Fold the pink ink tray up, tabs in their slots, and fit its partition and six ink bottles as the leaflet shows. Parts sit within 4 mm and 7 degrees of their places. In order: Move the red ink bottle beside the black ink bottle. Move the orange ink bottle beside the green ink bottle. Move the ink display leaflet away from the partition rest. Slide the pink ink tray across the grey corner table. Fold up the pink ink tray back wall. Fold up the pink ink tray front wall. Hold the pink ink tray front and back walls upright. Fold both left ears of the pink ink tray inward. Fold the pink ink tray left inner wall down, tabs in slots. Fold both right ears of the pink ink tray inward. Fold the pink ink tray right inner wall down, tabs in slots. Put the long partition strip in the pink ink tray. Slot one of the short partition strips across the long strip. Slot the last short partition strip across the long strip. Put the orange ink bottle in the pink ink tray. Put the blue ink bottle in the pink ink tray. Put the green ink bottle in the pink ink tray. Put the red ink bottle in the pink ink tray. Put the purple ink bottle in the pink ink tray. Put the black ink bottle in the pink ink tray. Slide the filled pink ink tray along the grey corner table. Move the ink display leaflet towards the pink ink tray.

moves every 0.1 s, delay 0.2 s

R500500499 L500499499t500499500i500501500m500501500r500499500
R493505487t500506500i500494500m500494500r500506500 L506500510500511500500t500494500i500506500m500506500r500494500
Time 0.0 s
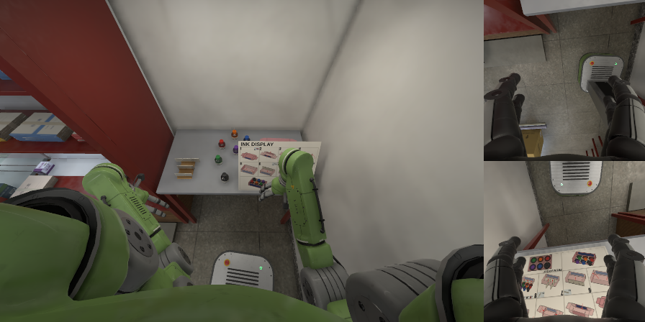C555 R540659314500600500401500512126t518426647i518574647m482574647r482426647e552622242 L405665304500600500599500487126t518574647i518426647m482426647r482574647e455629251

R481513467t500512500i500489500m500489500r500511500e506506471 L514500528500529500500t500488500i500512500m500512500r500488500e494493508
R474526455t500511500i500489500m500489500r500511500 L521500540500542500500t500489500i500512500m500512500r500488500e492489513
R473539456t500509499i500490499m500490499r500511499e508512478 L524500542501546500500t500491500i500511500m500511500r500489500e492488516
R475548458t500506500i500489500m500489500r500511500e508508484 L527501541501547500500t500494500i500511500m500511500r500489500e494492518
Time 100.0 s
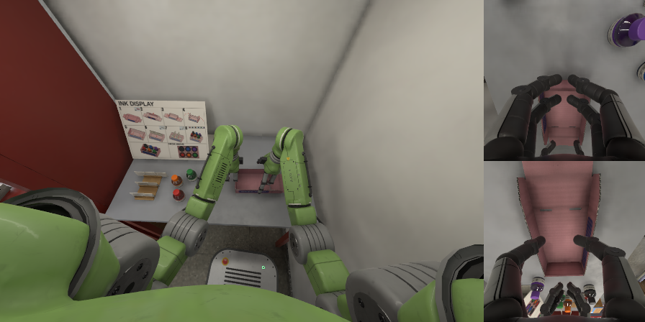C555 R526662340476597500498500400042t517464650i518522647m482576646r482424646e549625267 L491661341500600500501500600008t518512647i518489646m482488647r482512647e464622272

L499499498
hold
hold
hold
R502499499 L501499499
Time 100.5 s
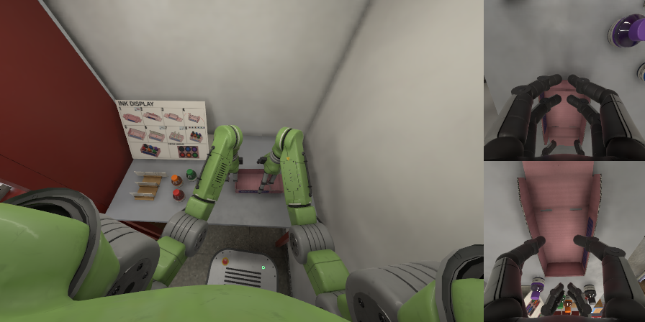C555 R526662340476597500498500400042t517464650i518522647m482576646r482424646e549625267 L490661340500600500501500600008t518512647i518489646m482488647r482512647e463622272

R505499498 L504499499 B500501503
R508500497500501500500 L508499499500501500500 B500503506
R511500497500502500500 L512500499500502499500 B500505509
R514500497500503500500 L515500499500503499500 B499506511
R518500496500503500500 L518500499500503500500 B499507514
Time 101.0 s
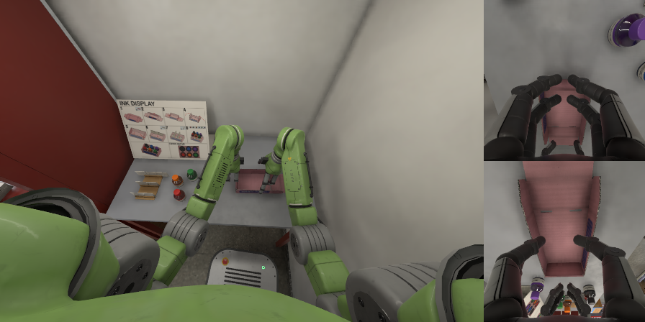C555 R527662340476597500498500400042t517464650i518522647m482576646r482424646e550625266 L492661340499600500501500600008t518512647i518489646m482488647r482512647e464622272

R521500494500503500500 L521500499500503500500 B499508517
R524499493500504500500 L525499499500504500500 B499510519
R526500493500504500500 L526500498500504500500 B499511521
R528499493500504499500 L528499498501504499500 B499511522
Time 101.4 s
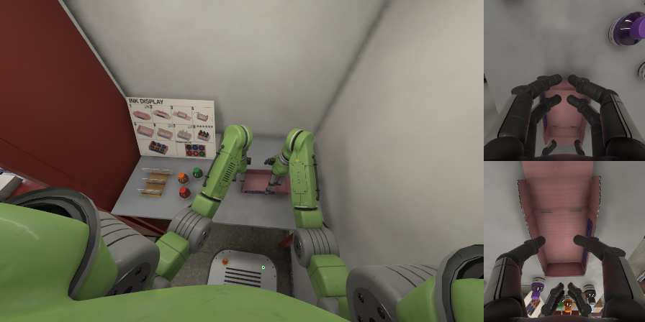C555 R535662338476597502494500400042t517464650i518522647m482576646r482424646e552626264 L499661340500600500505500600008t518512647i518489646m482488647r482512647e467621275

R529499492500504499500 L529499497501505499500 B499511524
R530500490500505500500 L531499497500505499500 B499512524
R530500490500505500500 L531499495500505500500 B499513524
R529500489499505499500 L531499495500505499500 B499512524
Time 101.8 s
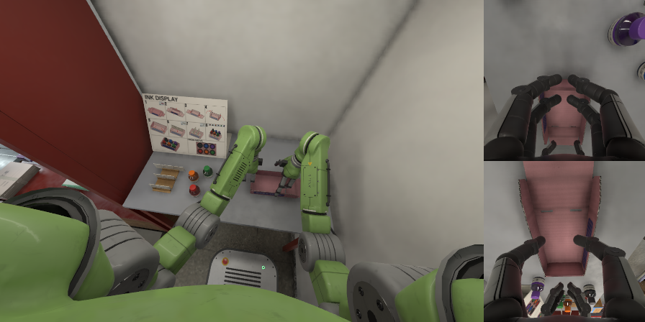C555 R546662336476597503488500401042t517464650i518522647m482576646r482424646e555625261 L511661340500600500512500599008t518512647i518489646m482488647r482512647e472621277

R528499490499505499500 L529499495500505499500 B499512524
R527500489500505500500 L528499495500504499500 B499511523
R526500490500504500500 L526499495501504500500 B499511521
R523500490500503499500 L524499494501504500500 B499510520
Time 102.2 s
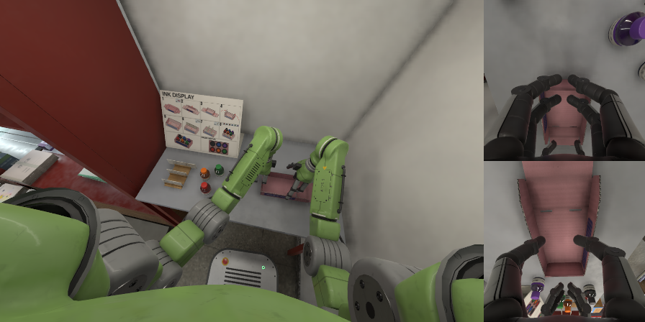C555 R559662332476597505481500402042t517464650i518522647m482576646r482424646e557625257 L524661339500600500519500598008t518512647i518489646m482488647r482512647e478620280

R521499491500503499500 L522499494500504499500 B499509518
R517499491500503500500 L518500495500503499500 B499507515
R514499492500503500500 L515499496500502499500 B499506512
R511500494 L511500496500502500500 B500505510
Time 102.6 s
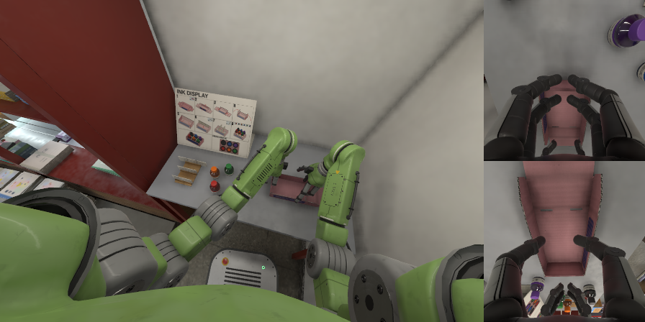C555 R569662328476597506476500403042t517464650i518522647m482576646r482424646e559624255 L534661337500600500524500597008t518512647i518489646m482488647r482512647e484619282

R508500496500501499500 L508499497 B500504507
R504500498
L501499500
L500499499
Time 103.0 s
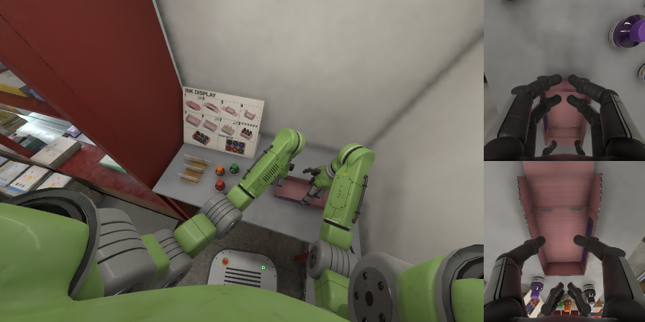C555 R574662326477597507473500404042t517464650i518522647m482576646r482424646e559624254 L539661336499600500527500596008t518512647i518489646m482488647r482512647e487618283

hold
hold
hold
hold
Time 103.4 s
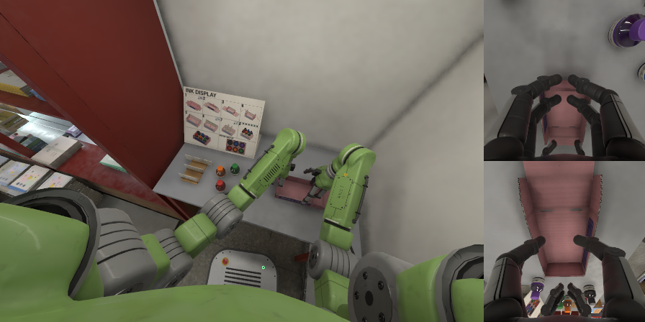C555 R574662326477597507473500404042t517464650i518522647m482576646r482424646e559624254 L540661336500600500527500596008t518512647i518489646m482488647r482512647e487618283

R525501493498500492500e502491501 L519502494498500491500
R549502487495499484500e504487502 L538505490495500482500e502509501
R553502486495499483500e505490503 L539505489495500482500
R541502489496500486500 L527503492496499486500
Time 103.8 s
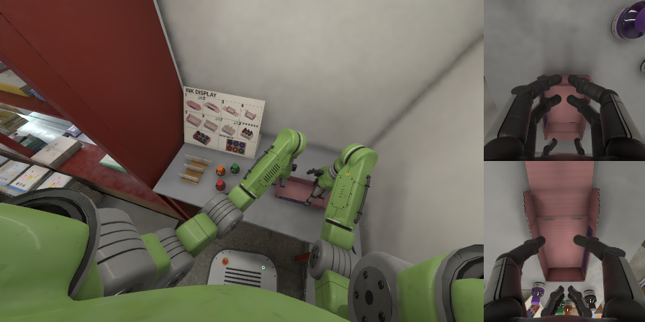C555 R581662324484599505473500404042t517464650i518522647m482576646r482424646e560623254 L545662334507600498527500596008t518512647i518489646m482488647r482512647e488619283

R523501493497500491500 L513502495
R508499497 L504499499500500496500
L499499499
hold
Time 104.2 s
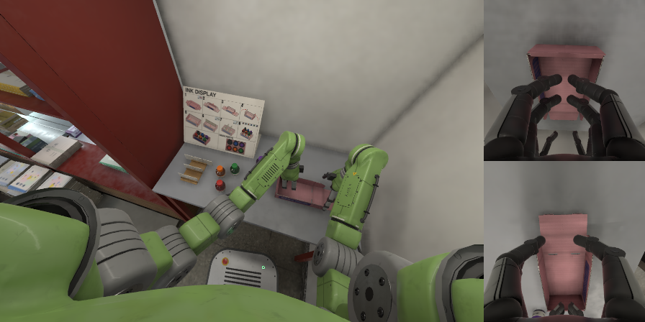C555 R595663321499600500474500404042t517464650i518522647m482576646r482424646e561620254 L555663332522597493526500596008t518512647i518489646m482488647r482512647e488622283

hold
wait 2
R498499500
hold
hold
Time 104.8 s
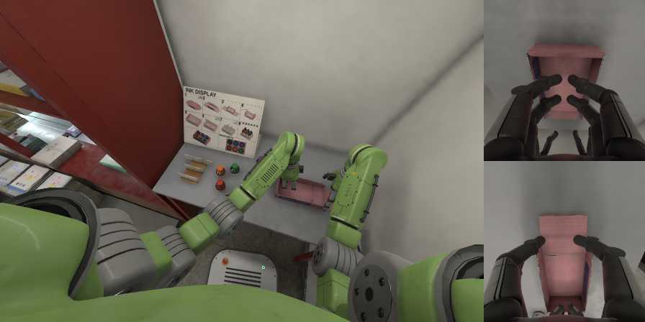C555 R596663321500600500474500404042t517464650i518522647m482576646r482424646e561620255 L555663332523597494527500596008t518512647i518489646m482488647r482512647e488622283

hold
Lt500503500i500497500m500491500r500509500
Lm500490500r500510500
Lt500502500m500483504r500517504
Lm500483503r500517503
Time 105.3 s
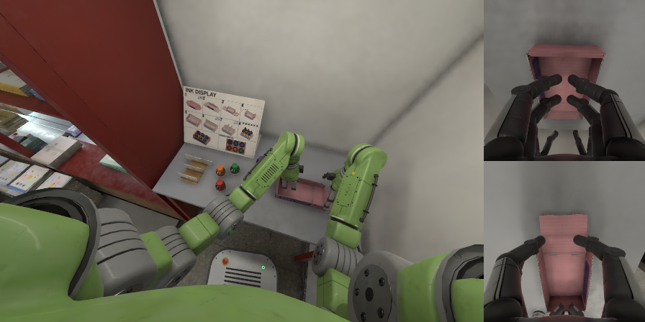C555 R595663321500600500474500404042t517464650i518522647m482576646r482424646e561620255 L555663332523597494527500596009t518513647i518488647m482487647r482513647e488622283

Lm500483502r500517502
Lm500482501r500518501
Lm500482500r500518500
Lm500482499r500518499
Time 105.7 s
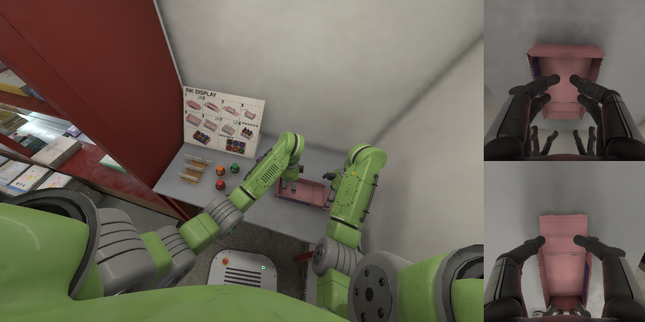C555 R595663321500600500474500404042t517464650i518522647m482576646r482424646e561620255 L555663332523597494527500596013t518515647i518486647m482468650r482532650e488622283

Lm500482498r500518498
Lm500484497r500516497
Lm500487498r500513498
Lm500491498r500509498
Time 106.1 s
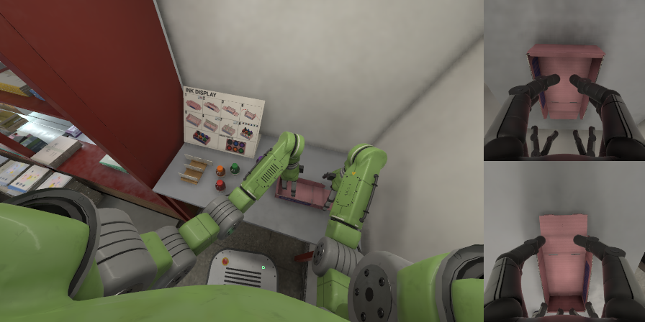C555 R595663321500600500474500404042t517464650i518522647m482576646r482424646e561620255 L555663332523597494527500596013t518515647i518486647m482447649r482553649e488622283

Lm500493499r500507499
Lm500494499r500506499
Lm500495499r500505499
L498499500m500495499r500505499
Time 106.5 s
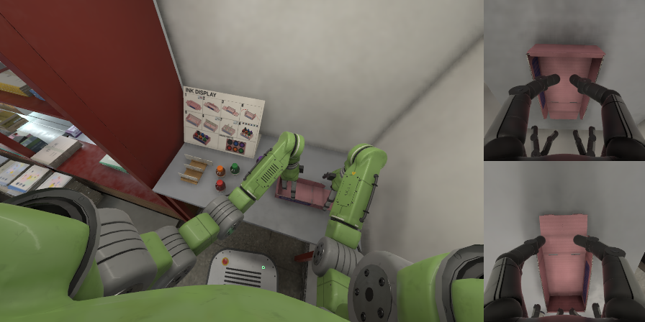C555 R595663321500600500474500404042t517464650i518522647m482576646r482424646e561620255 L555663332523597494527500596013t518515647i518486647m482433647r482567647e488622283

Lm500495499r500505499
Lm500495499r500504499
Lm500496499r500504499
hold
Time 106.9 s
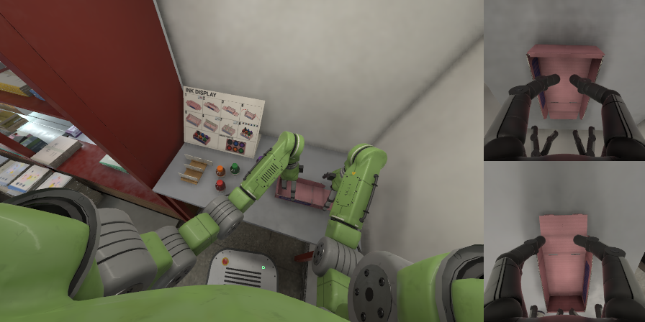C555 R595663321500600500474500404042t517464650i518522647m482576646r482424646e561620255 L555663332523597494527500596013t518515647i518486647m482427646r482573646e488622283

Rt501478498i500533501m500484501r500517501
Rt501472497i500538501m500489500r500511500
Rt501470497i500542499m500498500r500502500
Rt500481499i500527498m500510499r500491500
Rt500489499
